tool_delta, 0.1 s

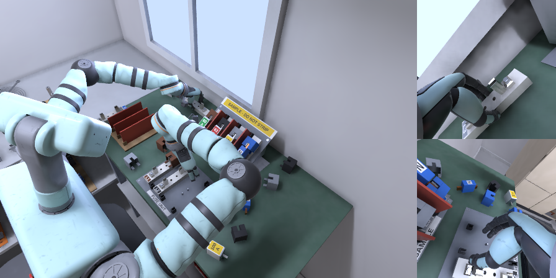R -55 718 499, 8 95 31, 35 26 -90, 45, tips 13 10 104, 18 67 105, 3 68 105. L -54 776 871, 8 99 8, -73 12 -68, 26, tips 13 -20 104, 17 -58 105, 3 -59 105. Base. Camera 803, 0 76 66, 100 0 0

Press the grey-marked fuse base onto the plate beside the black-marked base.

R522546490496490528499t501499500i500500500m500500500 L500510472500500497485t502475491i500518494m500509497 B500500500
